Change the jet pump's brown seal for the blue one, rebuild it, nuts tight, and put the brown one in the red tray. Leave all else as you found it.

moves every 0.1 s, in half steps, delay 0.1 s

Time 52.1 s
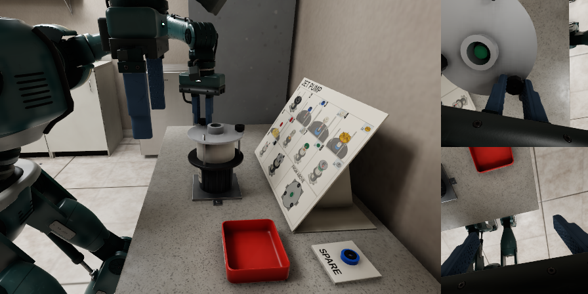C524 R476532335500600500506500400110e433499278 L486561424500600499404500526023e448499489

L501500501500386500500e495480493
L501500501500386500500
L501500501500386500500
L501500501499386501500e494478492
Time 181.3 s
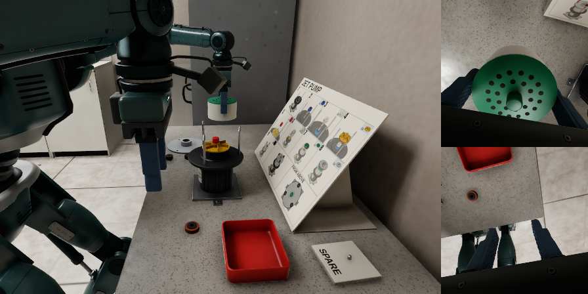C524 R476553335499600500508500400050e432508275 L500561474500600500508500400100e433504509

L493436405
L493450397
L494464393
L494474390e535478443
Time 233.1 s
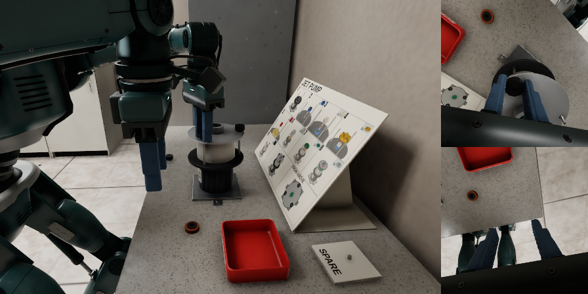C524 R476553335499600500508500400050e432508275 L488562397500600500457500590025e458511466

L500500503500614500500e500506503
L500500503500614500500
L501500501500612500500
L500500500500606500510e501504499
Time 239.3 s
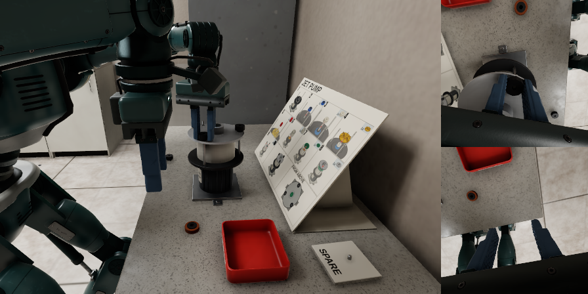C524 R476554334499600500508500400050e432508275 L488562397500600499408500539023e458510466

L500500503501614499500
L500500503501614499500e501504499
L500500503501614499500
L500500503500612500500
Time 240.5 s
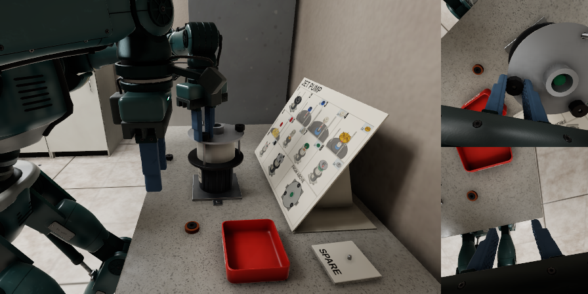C524 R476553334499600500508500400050e432508275 L488562397500600500572500569023e459514466

hold
hold
hold
L501498499
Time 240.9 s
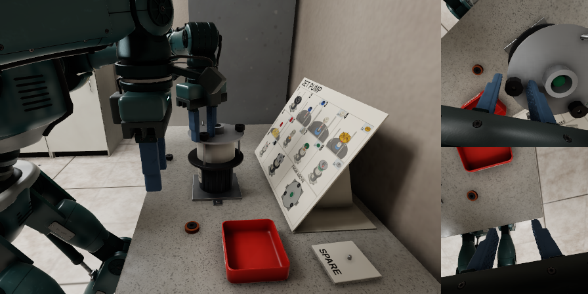C524 R476553335499600500508500400050e432508275 L488562398500600500572500570037e459514466

L501480499
L496460504500496500500
L479454532500472500500e489470533
L460460566500444500500e480470568
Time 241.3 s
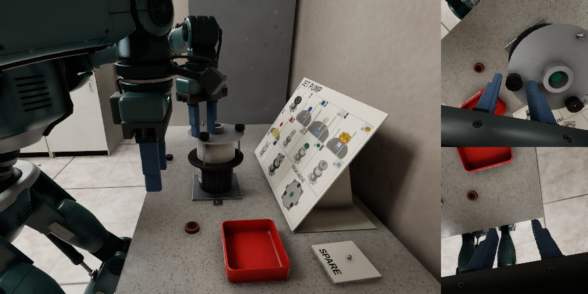C524 R476553334499600500508500400050e432508275 L488558398500600500571500571037e458512466

L450476589500420500500e468482595
L446490596499404501500e460490601
L442500598499394501500e450494603
L442504598501392501500e443496599
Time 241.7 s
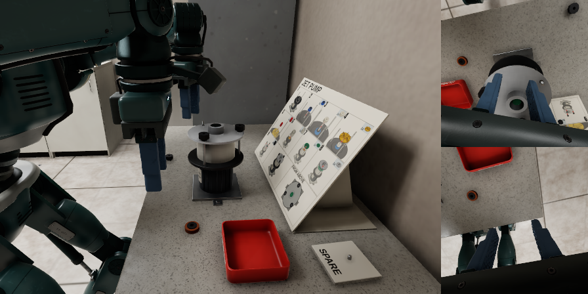C524 R476553335499600500508500400050e432508275 L477552417501600499515500599037e449507490

L440512600501392501500e436504596
L443522597500394503500e429508592
L447538592500394503500
L451556585501394501500
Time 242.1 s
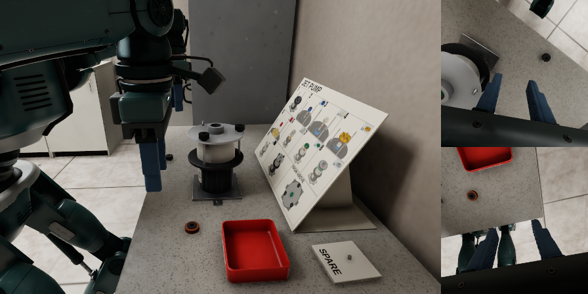C524 R476553334499600500508500400050e432508275 L466554436501600500448501586037e438508505

L457576572501394501500
L465592557501392501500
L477604541501392501500e462536528
L486606525500400500500
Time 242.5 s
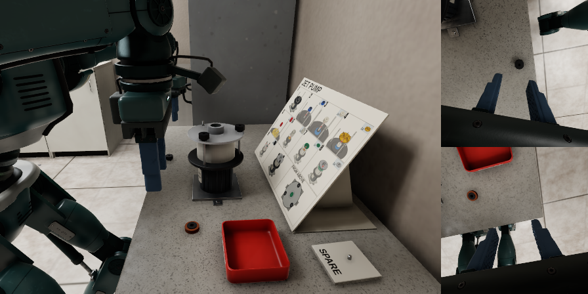C524 R476553335499600500508500400050e431508275 L457570451500600500403500524037e424516519

L494598513500432500500
L497584506500466500500
L499552501
hold
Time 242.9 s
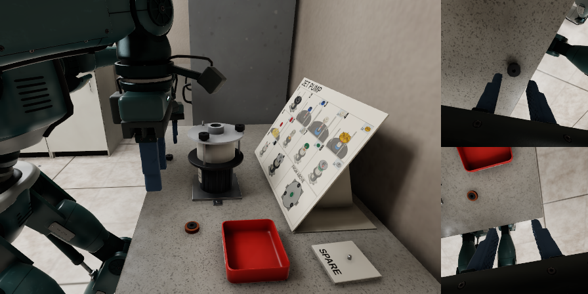C524 R476553335499600500508500400050e432508275 L455592455500600500404500471037e421524521

L500500500500500500500
hold
hold
hold
Re500490500 L501532501e505504494
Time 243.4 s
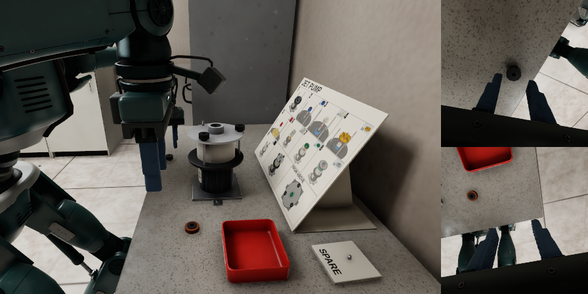C524 R476553335499600500508500400050e432508275 L455593455500600500404500471037e421524521

L501562501
L500556500
L501528501501500499500
hold
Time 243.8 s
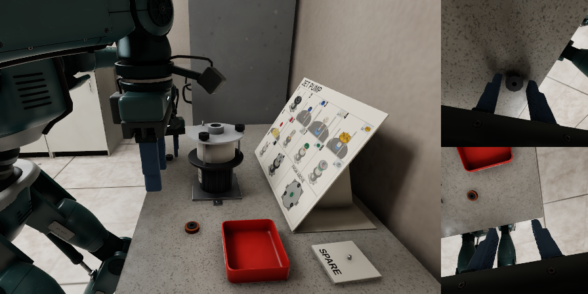C524 R476554335499600500508500400050e431507275 L455602455500600500404500471037e423527519

L500502500
L499500499500500500463
hold
hold
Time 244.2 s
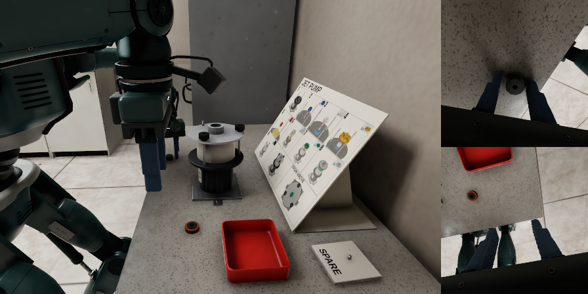C524 R476553335499600500508500400050e431507275 L455603455500600500404500471034e423527519

hold
hold
hold
L501462499500496500500
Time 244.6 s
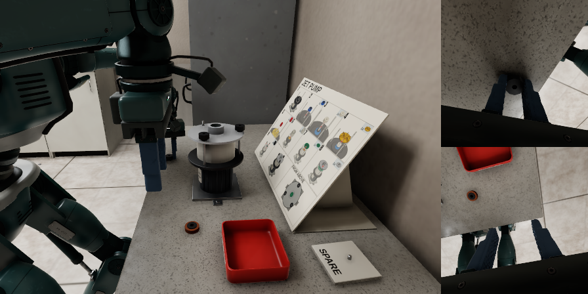C524 R476553335499600500508500400050e431507275 L455603455500600500404500471023e423527519

L501426499500486500500
L504406496500450500500
Re500500500 L507404493499412501500e499462501
L512404489499394501500e505460497
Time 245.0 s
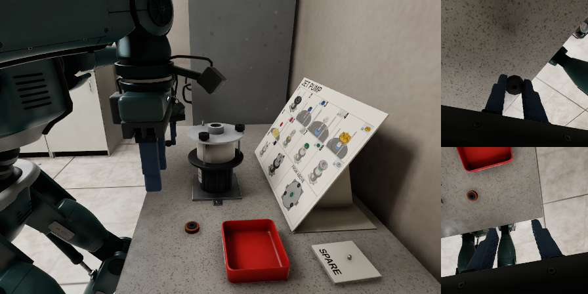C524 R476553335499600500508500400050e431507275 L456585454500600500420500440023e422521520

L516406485500392500500e514462491
L523410477500390500500e524462482
L530414470500390500500e532456473
L538420461500390500500e542456462
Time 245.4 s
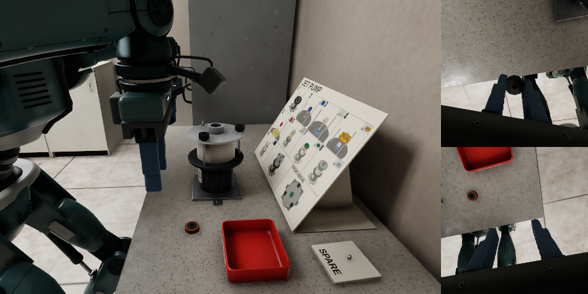C524 R476554335499600500508500400050e431507275 L460568450500600500479500402023e425515518

L544430454500390500500e547456454
L552444448500390500500e549456445
L561456441500390500500e550458438
L565470437500390500500
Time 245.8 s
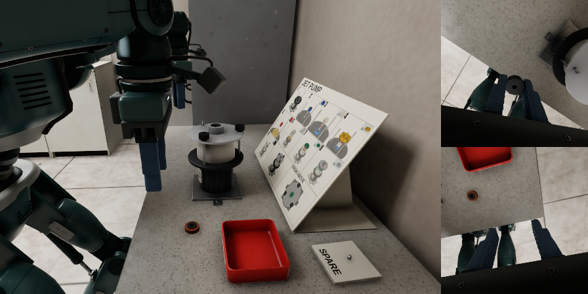C524 R476554335499600500508500400050e431507275 L470554440500600501556501417023e434505508

L567482434499390499500
L565492437500398497500
L555498447500412497500
L534502468500446497500e518488462
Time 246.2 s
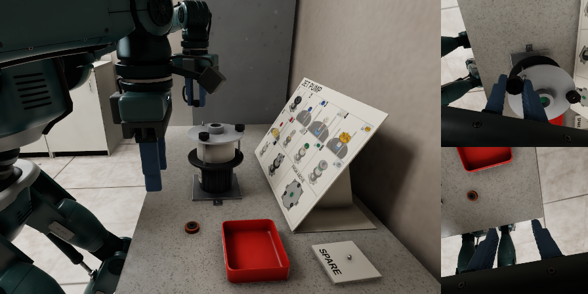C524 R476553335499600500508500400050e431507275 L484550426499600500598501479023e445499493

L512502489499480499500
hold
L499500501500500500500
hold
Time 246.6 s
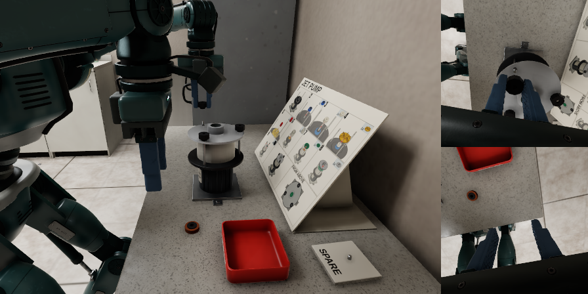C524 R476553335499600500508500400050e431507275 L486550424500600500600500495023e447498488

L500506500
L501530501500498500500
L501554501
L501544501500512500500
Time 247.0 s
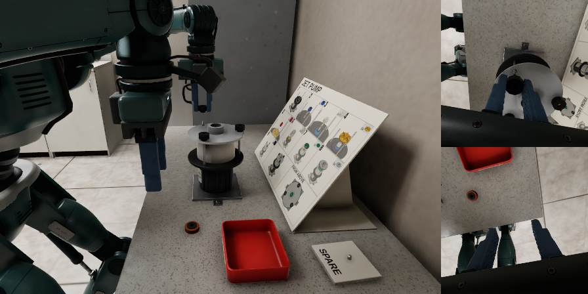C524 R476553335499600500508500400050e431507275 L486556424500600500600500496023e448500489

L500520500500530500500
L500508500500538500500
L500508500500538500500
L500506500500536500500
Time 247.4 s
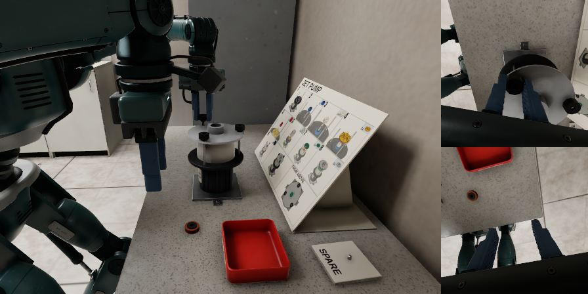C524 R476553334499600500508500400050e431507275 L487559424500600500596500472023e449503489

L500506500500534500500
L500510500500522500500e500500500
L500514500
L500510500
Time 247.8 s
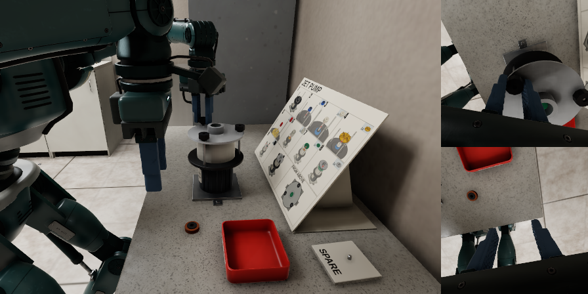C524 R476553334499600500508500400050e431507275 L486561424500600500590500457023e449504489

hold
hold
L500506500500546500500
L500506500500592500500
L500506500500612500500e503512500
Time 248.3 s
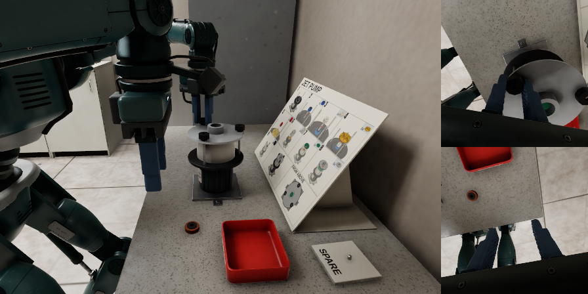C524 R476553335499600500508500400050e431507275 L486561424500600500578500438023e449505489

L500506500500614500500
L500506500500614500500
L500506500500614500500
L500506500500614500500e503510500
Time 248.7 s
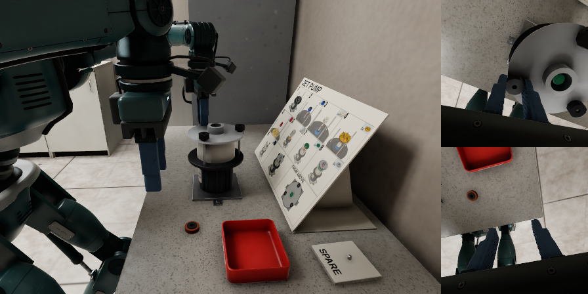C524 R476553335499600500508500400050e431507275 L486561424500600500507500400023e450508490

L500506500501614501500
L501506499500616500500
L501506499500616500500e503506497
L501506499501614499500
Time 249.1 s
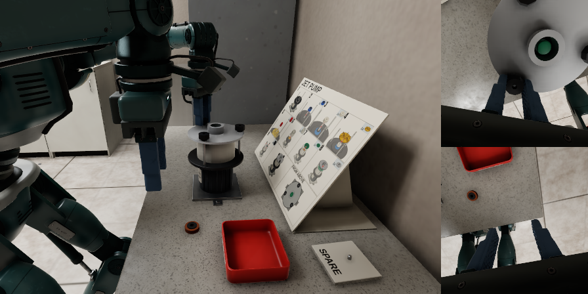C524 R476553335499600500508500400050e431507275 L486561424500600500438500421023e450510490

L501506499500614500500
L501504499500614500500
L500504497500614500500e503506497
L499504499500614500500
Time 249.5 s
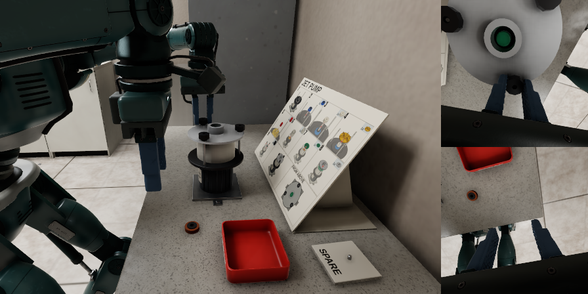C524 R476553335499600500508500400050e431507275 L487561424500600500400500493023e450511490

L499504499500616500500
L499504499500616500500
L499504499500614500500e501504499
L499504499501614501500
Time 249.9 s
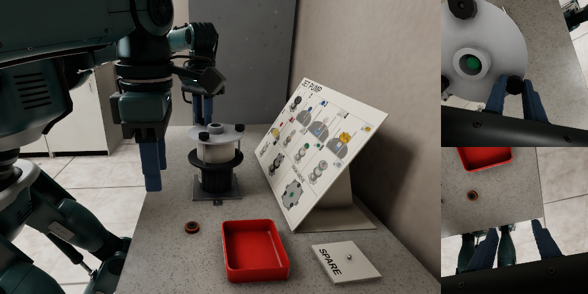C524 R476553335499600500508500400050e431507275 L487561424500600500428500570023e451513490

L499504499501614501500
L499504499501614501500
L499504499501616501500e501506499
L499504499500616500500
